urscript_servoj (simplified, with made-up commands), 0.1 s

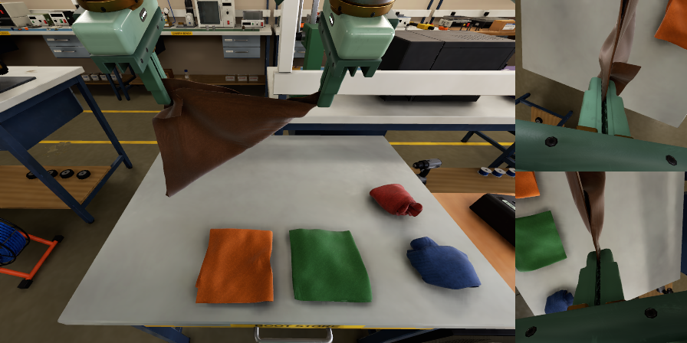R joints 125 28 -74 98 148 -136 33, 509 -108 1140, 30 0 -95, 95 0 30, 2. L joints 125 34 -73 101 149 -138 30, 510 151 1145, 31 0 -95, -95 0 -31, 2. Torso joints 229. Base. Head 0 43. Camera 197 0 1268, 73 0 -68, 0 -100 0
right: servoj([2.1788, 0.4802, -1.2959, 1.7154, 2.5801, -2.3752, 0.5833])
right: rq_move(250)
left: servoj([2.1784, 0.5992, -1.2800, 1.7655, 2.5998, -2.4011, 0.5277])
left: rq_move(249)
set_torso([0.229])
set_base([0.000, 0.000, 0.0000])
set_head([-0.0004, 0.7519])

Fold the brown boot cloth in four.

right: servoj([2.1830, 0.4807, -1.3025, 1.7130, 2.5826, -2.3792, 0.5875])
right: rq_move(255)
left: servoj([2.1780, 0.6011, -1.2806, 1.7659, 2.5980, -2.4026, 0.5281])
left: rq_move(255)
set_base([0.000, 0.000, -0.0001])
